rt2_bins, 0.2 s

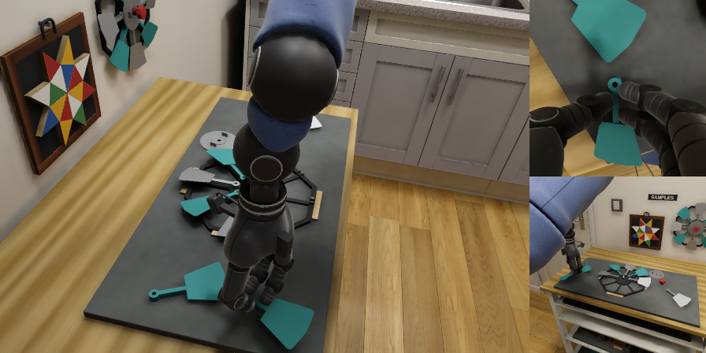R 622 -350 55, 0 0 -100, -88 -48 0, 3, tips 0 -15 177, 15 10 178, -15 11 178. Base. Camera 804 35 609, -34 -72 -61, -92 38 7

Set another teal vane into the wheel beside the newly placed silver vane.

0 127 126 141 128 128 125 255 128 128 128 128 128 128 128 128 128 128 128 128
